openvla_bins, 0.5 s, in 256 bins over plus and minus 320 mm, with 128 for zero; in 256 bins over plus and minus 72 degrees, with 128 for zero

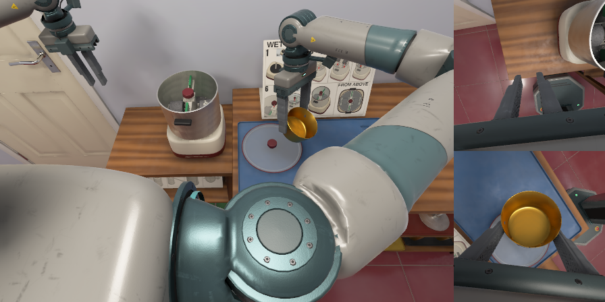R 204 -93 721, 14 75 65, -72 53 -45, 94. L -416 -226 755, 6 55 83, 100 -2 -6, 29. Base. Camera 767, -6 -55 -83

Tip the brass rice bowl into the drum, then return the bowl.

176 162 136 112 151 126 168 128 128 128 128 128 128 57 128 128 128
